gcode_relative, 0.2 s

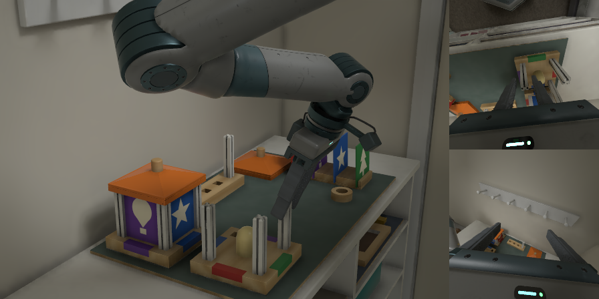R 550 -36 623, 65 58 -50, 66 -75 0, 128. L 417 225 117, 34 15 -93, -39 92 1, 42. Camera -307 895 577, 76 -56 -34, -60 -80 -1

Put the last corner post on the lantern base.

T2 G91 G1 X-7.4 Y-3.7 Z21.6 A-0.2 B-0.2 C0.0 S42.1
